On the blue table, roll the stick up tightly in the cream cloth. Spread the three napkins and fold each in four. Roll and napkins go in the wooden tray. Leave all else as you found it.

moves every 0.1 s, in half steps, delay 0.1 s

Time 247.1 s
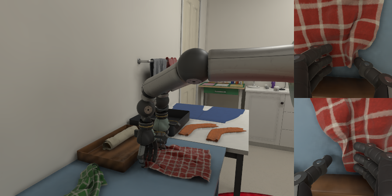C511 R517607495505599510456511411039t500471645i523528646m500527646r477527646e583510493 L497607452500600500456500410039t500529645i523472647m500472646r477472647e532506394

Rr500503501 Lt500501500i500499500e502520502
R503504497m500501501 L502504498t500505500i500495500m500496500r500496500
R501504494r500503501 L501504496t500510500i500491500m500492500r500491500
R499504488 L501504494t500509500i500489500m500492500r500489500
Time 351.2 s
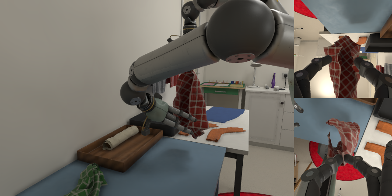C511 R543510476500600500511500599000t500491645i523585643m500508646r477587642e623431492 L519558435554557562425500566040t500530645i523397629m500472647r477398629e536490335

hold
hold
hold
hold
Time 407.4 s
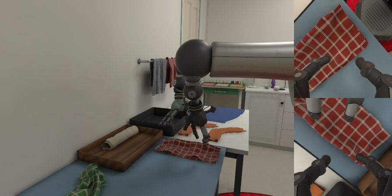C511 R542588505498595470404489473045t500468645i523601630m500531647r477602629e614503542 L556588463523595519536510407046t500533645i523398629m500469647r477397629e529503377

R517502482494528493500 L476504491498470490500
R519502484492528493500 L477506499500470490500
R519506482492528493500 L478508503500470492500
R517508482491530496500 L481508506500470492500
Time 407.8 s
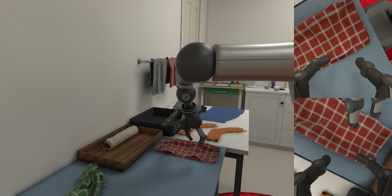C511 R545589501496594466400493494045t500468645i523601630m500531647r477602629e618507545 L550589462526594524557505418046t500533645i523398629m500469647r477397629e528505372

R516512480491530496500 L481512506502470491500
R518516480491530496500 L481516508505470493500
R518518478491530498500 L479518508505470493500
R516522478493530497500 L477522509503470493500
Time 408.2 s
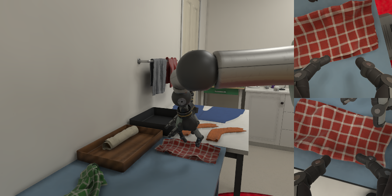C511 R548592497490592461402497518045t500468645i523601630m500531647r477602629e625513548 L545592464525591532574503433046t500533645i523398629m500469647r477397629e528510368

R514524481493528497500 L479524508503472493500
R515526483493526497500 L484526512503474495500e501514496
R514526487494522499500 L486522513503476497500e502514498
R508520490497516503500 L494516509504484499500e502514498
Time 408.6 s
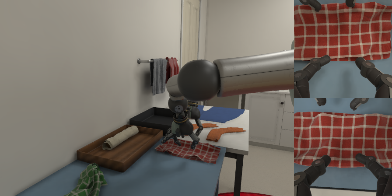C511 R551597493484590459408501538045t500468645i523601630m500531647r477602629e630519550 L541597467522590538587500450046t500533645i523398629m500469647r477397629e529515367

R505514495498510502500 L497512507502490500500
R503508495
L500504500
hold
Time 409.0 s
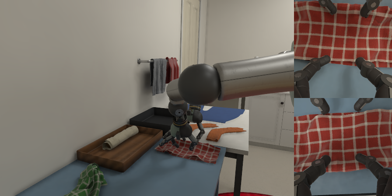C511 R552599492480589459410500544045t500468645i523601630m500531647r477602629e632520551 L540598469520589541590500456046t500533645i523398629m500469647r477397629e529516367

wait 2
L502500498
R502502500
R502502502 L502498498
hold
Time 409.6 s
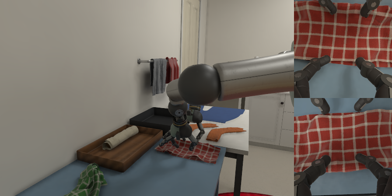C511 R552599492480589459410500544045t500468645i523601630m500531647r477602629e632520551 L540598468520589541590500456046t500533645i523398629m500469647r477397629e529516367

L502500500
hold
hold
R500512502 L504514509
R499524506 L506526517
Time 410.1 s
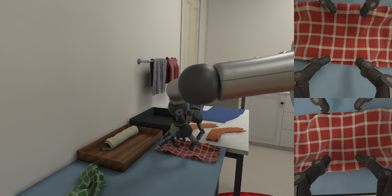C511 R552600492480589459410500544045t500468645i523601630m500531647r477602629e632520551 L540599469520589541590500456046t500533645i523398629m500469647r477397629e529517368

R499528506 L507530513
R500526502 L503526503
R502524498500502502500 L502524498
R503520497 L502520498
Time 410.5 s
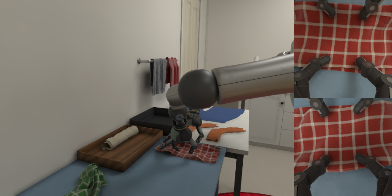C511 R551606493480589459410500544045t500468645i523601630m500531647r477602629e632523550 L541605471520589540590500456046t500533645i523398629m500469647r477397629e530520370

R503514497500500500500 L502514498
R500510500 L502510500
R500510498 L502510500
L502508498
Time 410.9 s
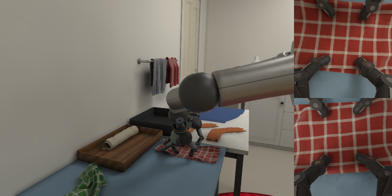C511 R551608493480589459410500544046t500467645i523601630m500531647r477602629e632524550 L541607471520589541590500456046t500533645i523398629m500469647r477397629e530521370

R502510498
L500506498
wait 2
R500508500t500504500m500497500 L498506498t500497500m500503500
Rt500505500m500495500 Lt500495500m500505500
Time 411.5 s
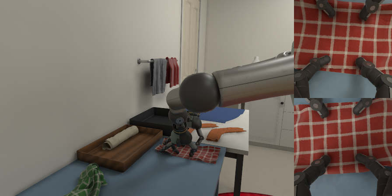C511 R551608493480589459410500544046t500467645i523601630m500531646r477602629e631524550 L541607471520589541590500456046t500533645i523398629m500469646r477397629e530521370

R498508500 L496506501t500495500
R497508503m500495500 L496506501t500495500m500505500
R495508503t500505500m500496500 L494506501t500495500m500505500
R495508503t500506500m500496501 Lt500495500m500505500
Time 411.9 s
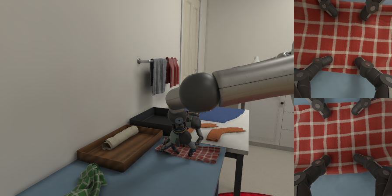C511 R551608494480589459410501544040t500468645i523601630m500526646r477602629e631524549 L540607472521589541590500456038t500530645i523398629m500474646r477397629e530521371

R496508503m500496501 L496506501t500495500m500505500
R497508503m500495500 L494506501t500495500m500505500
R497508503t500506500m500495500 L494506501t500495500m500505500
R495508503t500506500m500494500 L494506499t500494500m500505500
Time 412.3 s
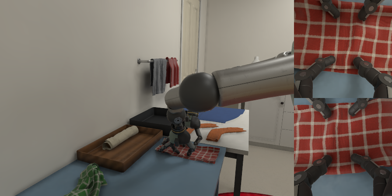C511 R550608494480589459410501544033t500470645i523601630m500521647r477602629e630524549 L539607472521589541590499455031t500528645i523398629m500480647r477397629e530521372

R495508503m500495500 L494506499m500505500
R495510503t500507499m500495500 L494506501t500494500m500505500
R495510503t500507499m500494500 L494506501t500494499m500505500
R495510503 L494508501t500494499m500505500
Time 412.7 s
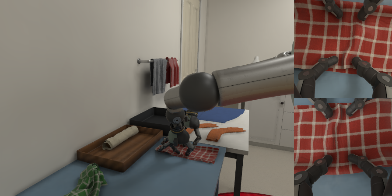C511 R549608494481589459410501544025t500472646i523601630m500515647r477602629e629524549 L538607473521589541590499455022t500525645i523398629m500485647r477397629e530521372

R495508503m500494500 L494508501t500494499m500505500
R497508503t500506500m500494500 L494506499m500505500
R497508503t500506500m500494500 L494506499t500495500m500505500
R497510503m500494500 L494506501t500495500m500505500
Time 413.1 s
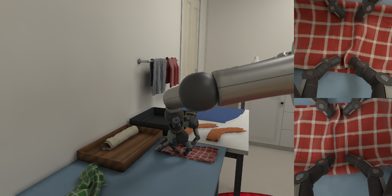C511 R548608495480589459410501544017t500475646i523601630m500509647r477602629e629524548 L537607473521589541590499456013t500521645i523398629m500490647r477397629e530521373

R497510503503500503500t500507499m500494499 L494506501501500504500t500495500m500505500
R495510503503500505500m500494499 L496506501503500505500t500494500m500505500
R495510503506500507500t500507499m500494499 L496508501504500507500t500494500m500506500
R497510503506502507500t500507499 L494508501504500507500t500494500m500506500
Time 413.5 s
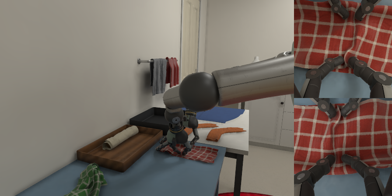C511 R547607495478589460410498544008t500477645i523601630m500503646r477602629e629524549 L536607474518589542589503455005t500518645i523398629m500496647r477397629e530521372

R498510502504502507500m500497500 L496508499501500506500t500494500
R500512502504500507500 L498508498501498506500t500494499e499496496
Rt500506499 L498510498t500493499e499494496
R498512502t500506500 L498510498501500504500t500493499
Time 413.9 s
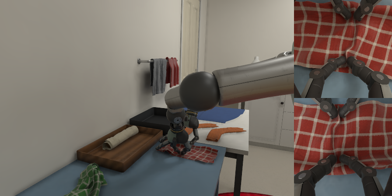C511 R547607495475589461410494544003t500480645i523601630m500500647r477602629e631525549 L536607474516589543590506456000t500515646i523398629m500498648r477397629e530521371

Lt500493499
Rt500505500 Lt500497499m500504498
Rt500506500 Lt500493497i500502502m500510495r500502502
R500512502t500507500m500512500 Lt500494497m500509495r500503502
R502512502t500503499m500518499 L499510496t500501498i500501501m500496498r500502502
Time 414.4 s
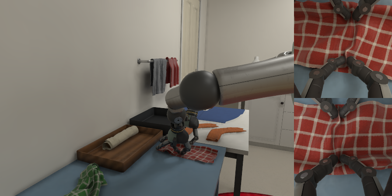C511 R547607495475589461410494544002t500483646i523601630m500502647r477602629e631524549 L536607474515589543589507455000t500515646i523399630m500498647r477398630e530520371

R502512500t500499499m500521499 L501510496t500511499i500499499m500480499r500499500
R504512499t500493499m500515500 L503508495t500515500m500475500
R506510499t500488499m500511500 Lt500517501m500477501r500499499
R508510498t500484500m500509501 L507506492t500517501m500487500
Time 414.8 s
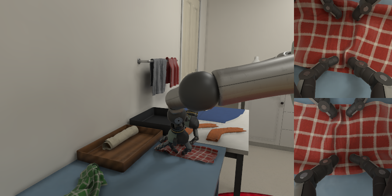C511 R547608495475589462410493544022t500482643i523601630m500522646r477602629e631525550 L536607474515589544589507456027t500521644i523398629m500477647r477398630e530521371

R510508498t500482500 L509506492t500515501
R512508498t500482501 L509508494t500514501r500498498
R511508496t500485501m500501500 L509508494
R509508496t500487502 L509508494t500510501
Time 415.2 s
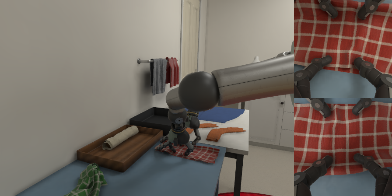C511 R548608495474589462411493544040t500470643i523601630m500528647r477602629e632525550 L537607473515589544589507456042t500531644i523398629m500472647r477399631e530521370

R509508496t500490502m500498500 L509508494
R509508496t500501501i500500499m500492498r500498501 L509508494t500506502
R509510496t500508500i500497502m500486496r500494505 L509508494
R511510496t500511499i500494505m500484495r500494505 L509508494t500504502
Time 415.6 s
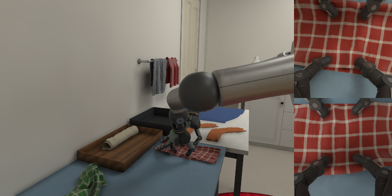C511 R549608494475589462410494544035t500469643i523599633m500522645r477600631e633525550 L538607473515589544589507456044t500533644i523398629m500472646r477399631e530521370

R509510496i500494505m500489497r500494505 L509510494t500504502
R506508499t500506500i500495504m500496500r500494505 L507510494t500503502
R504508499t500503501m500501502r500493505 L507510494
R504508499i500499501m500504502r500493504 L507510494t500504502
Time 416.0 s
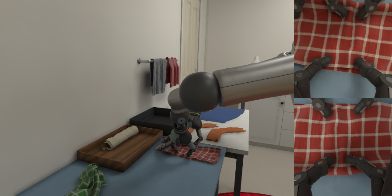C511 R550608494475589462410494544019t500476643i523592638m500512643r477593637e633525550 L539607472515589544589507456041t500530645i523398629m500472646r477399631e530521369

R506508499i500501499m500504502r500496503 L509510494
R505508497t500500501i500503497r500498501 L509510494
Ri500505496m500503501r500502499
R504508499i500507495m500502501r500504497
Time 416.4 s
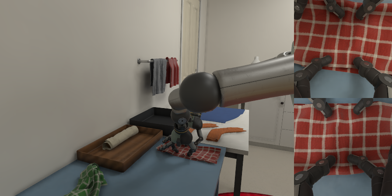C511 R551608493475589462410494544021t500478643i523590639m500516645r477589639e634525551 L540607472515589544589507456039t500528645i523398629m500472646r477399631e530521369

Rt500498502i500508494r500506496
Ri500507494r500506495 Lt500507501
Ri500505496r500505496
R500506500503500505500i500504497r500504497 L505508497501500504500
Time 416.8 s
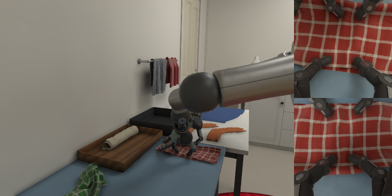C511 R551608493475589462410494544021t500478643i523596635m500517646r477595635e634525551 L540607472515589544589507456039t500529645i523398629m500472646r477399631e530521369

R496500501507500513500r500504497e509494506 L502502498507500513500t500508501
R496498501507502515500i500503497 L503500497507500515500
R503502497506502511500t500498501i500504496m500507501r500505496 L511502494504500509500
R513504495503500503500t500494501m500510501 L519504492
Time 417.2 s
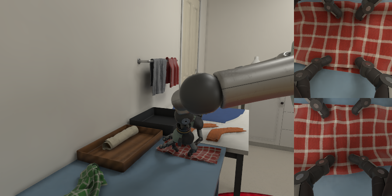C511 R550607494467588466412484544024t500476645i523598633m500518646r477600632e637525552 L540606472508588547589515456043t500532645i523398629m500472646r477399631e530521366

R517504492t500492501i500504496 L522506489t500503501
R518504490t500490501m500506500 L522506487
R516504490 L522506487t500502500
R517504492t500492501i500507494 L522506489t500502500
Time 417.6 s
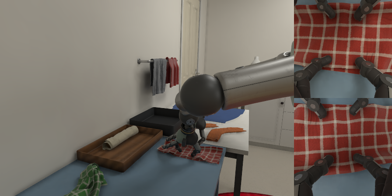C511 R553607492467588466411484544038t500472645i523598633m500527647r477603629e639525553 L544606470508588547589516456043t500532645i523398629m500472646r477399631e530522364

R519506492t500493500 L522506489t500501500e500496498
R519506492i500504496 L522506489
R518506490 L520506490
R516506490t500495501 L522506487
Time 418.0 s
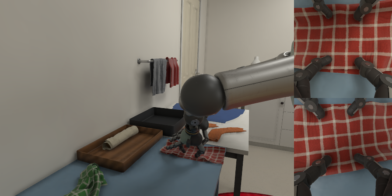C511 R557607491467588466412484544041t500469644i523601631m500528647r477603629e641525553 L548606468508588547589516456041t500530645i523398629m500472646r477399631e530522363

R517506492i500504497 L522504487t500502501
R519506492i500504496 L520504488
R519506492t500496501 L520504490
R517506492t500497501i500504497 L518506490
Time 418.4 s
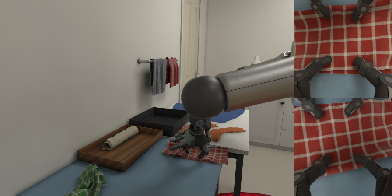C511 R559606489467588466412484544041t500469644i523600632m500528647r477603629e643525554 L552606466508588547589516456040t500530645i523398629m500472646r477399631e530523362

Ri500502498
Rt500497502i500504497
Rt500497502i500501499
hold
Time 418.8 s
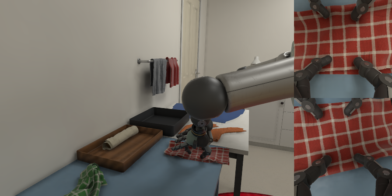C511 R560606489468588466411485544041t500469645i523603629m500528647r477603629e643525554 L553606466508588547589516456040t500529645i523398629m500472646r477399631e530523361

R503506497t500497501 Lt500503500
R509506494i500502498 L503504497
R513508493t500497501 Lt500504500
R515506493t500497501 L505504497
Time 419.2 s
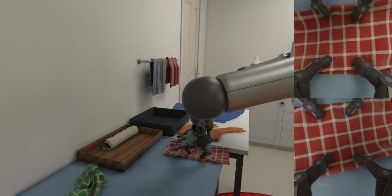C511 R561606488467588466412484544039t500471645i523601631m500528647r477603629e644525554 L553606466508588547589516456040t500529645i523398629m500472646r477399631e530523361

R515506493
R515506493
R513506493 L503504497t500503501
Rt500495501
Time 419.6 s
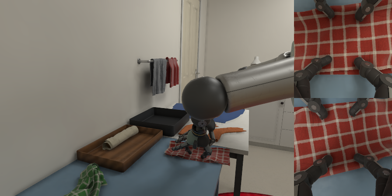C511 R564606487467588466412484544039t500471645i523601631m500528647r477603629e645525554 L554606465508588547589516456040t500530645i523398629m500472646r477399631e530523361

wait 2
R504504499 L502502498
R504494499t500494501e498482500 L502492498e498482502
R503478497e498466500 L503476497t500502501e498466502
R500460498t500499500e498456500 L502458500t500499500e498456502
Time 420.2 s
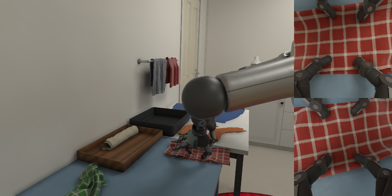C511 R564605487468588466411485544042t500468646i523601631m500528647r477603629e645522554 L554604465508588547589515456042t500532645i523398629m500472646r477399631e530520361

R502450498t500503499e498452500 L502450498e498452500
R502448500e500452502 L502450498e498450500
R502456500e500456500 L502456500e498454502
R500460498e498456500 L500460500t500499500e500456502
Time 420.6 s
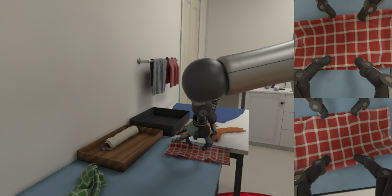C511 R564594487468588466411484544041t500469645i523601631m500528647r477603629e645512555 L554593465508588547589516456041t500531645i523398629m500472646r477399631e530509361

R500460498e498454498 L500460500e500456502
R502456498e498454500 L502458498e500454500
R502458498e498456500 L502458498e498454500
R502464500e498460500 L502462498e498458502
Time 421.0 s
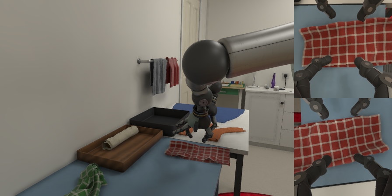C511 R564584487468588466411484544040t500470645i523601630m500528647r477603629e645502555 L554584465508588547589516456041t500530645i523398629m500472646r477399631e530500361

R502474500e498464498 L502474500e500466502
R502488498e498476498 L502490498e500478502
Le500490502
hold
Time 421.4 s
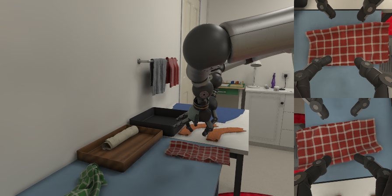C511 R564580487468588466411485544040t500470645i523601630m500528647r477603629e645498554 L554579465508588547589516456041t500530645i523398629m500472646r477399631e530495362

hold
hold
R515504495503500505500 L515502493503500505500
R532508487505500513500 L530508486506500511500
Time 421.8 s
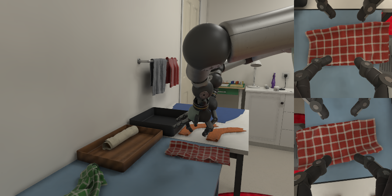C511 R564580487467588466412484544040t500470645i523601630m500528647r477603629e646498555 L554579465507588547588516456041t500530645i523398629m500472646r477399631e530496361

R551516479508500519500 L548516478508500519500
R562522475511500522500 L560520473511500524500
R566526472512500526500 L562524475513500524500
R563528470512500526500 L560528473511500524500e517544482
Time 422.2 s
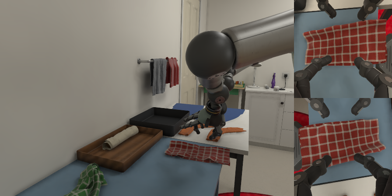C511 R575583483454584472415468542040t500470645i523601630m500528647r477603629e660503556 L565582461495584554585532458041t500530645i523398629m500472646r477399631e533503356

R555530472509500525500 L556530474511500522500e520544479
R548530476508500521500 L550530477510500520500e526554470
R544530478508500519500 L544530478510500518500e534560466
R535526480508500517500 L537528482509500514500e533556475
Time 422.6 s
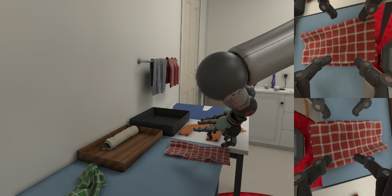C511 R587589477441578478422452539040t500470645i523601630m500528647r477603629e673509553 L576588456482578560578548461041t500530645i523398629m500472646r477399631e539515351

R529524484507500515500 L531526483507500515500e531552491
R528526486505500515500 L529526484507500515500e532554506
R530530486505500515500 L530530486507500515500e542564514
R530534486508500517500 L528536486510500516500e555574509
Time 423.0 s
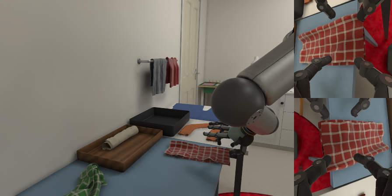C511 R594595474433572482427442536040t500470645i523601630m500528647r477603629e679517549 L583594452474573563573558463041t500530645i523398629m500472646r477399631e547528351

R529538484510502516500 L527538484510500516500e563572499
R526542486507502515500 L524540487507498515500e563562491
R520542488504500511500 L520542490507498513500e560550483
R514540491504500507500 L513538493506500509500e547534480
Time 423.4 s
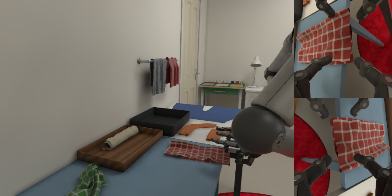C511 R599603471426565486434432533040t500470645i523601630m500528647r477603629e681526543 L589602449467566567567567467041t500530645i523398629m500472646r477399631e561542349

R509534494503502505500 L509532494503500505500
R505522495 L505524497501500504500
R503514497502500502500 L503516497
L503508497502500502500
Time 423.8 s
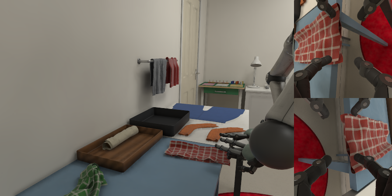C511 R601609470423563487437429532040t500470645i523601630m500528647r477603629e682530540 L591608449464564568564570468041t500530645i523398629m500472646r477399631e565545348

hold
L502500500500500500500
hold
hold
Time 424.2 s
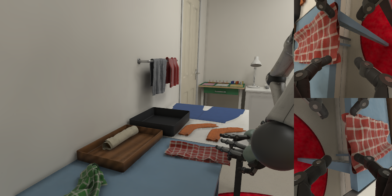C511 R601610470423563487437429531040t500470645i523601630m500528647r477603629e682530540 L591609449464563569563571469041t500530645i523398629m500472646r477399631e565545348

hold
R502502498
hold
L500504500
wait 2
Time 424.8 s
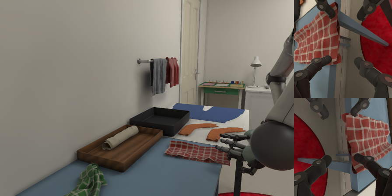C511 R601610470423563487437429531040t500470645i523601630m500528647r477603629e682530540 L591609449464563569563571469041t500530645i523398629m500472646r477399631e565545348

R500502500m500501500
R497504505t500498500m500503500 L499504506t500503500m500497500
R494506511 L495506513
R487506517 L490506519m500498500
R481504518e486486513 L484504522
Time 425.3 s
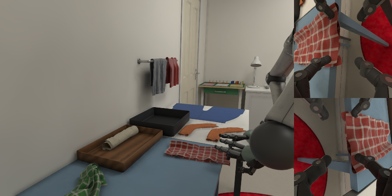C511 R600610472423563487437429531044t500469645i523601630m500530647r477603629e681529541 L590610451464563569563571469045t500532645i523398629m500470647r477399631e565545350

R479502515t500499500 L480504521
R478502513 L479502515
R484502510 L481500508
R487498507 L485500505
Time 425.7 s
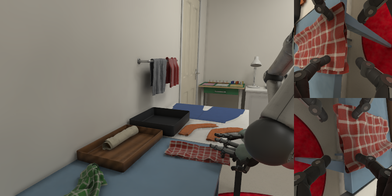C511 R595611476423563487437429531045t500468645i523601630m500531647r477603629e678527543 L585610455464563569563571469046t500533645i523398629m500469647r477399631e562544351

R494500501
hold
hold
hold
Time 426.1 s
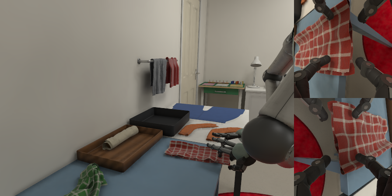C511 R594610477423563487437429531045t500468645i523601630m500531647r477603629e678527543 L584610456464563569563571469046t500533645i523398629m500469647r477399631e562543351

R502500498t500504500i500501499m500496500 Lt500496500m500503500
Rt500505500m500495500 L500500500t500494500m500505500e493496506
Rt500505500m500495500
Rt500505500i500502498m500495500 Lt500494500m500505500
Rt500505500m500495500 Lt500494500m500505500
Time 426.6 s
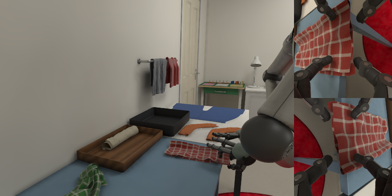C511 R594610477423563487437429531035t500472645i523600631m500526647r477603629e678527543 L584610456464563569563571469036t500527645i523398629m500474646r477399631e561543352

Rt500505500m500495500 Lt500494500m500505500
Rt500505500m500495500 Lt500494500m500505500
Rt500505500m500495500 Lt500494500m500505500
Rt500505500m500495500 Lt500494500m500505500
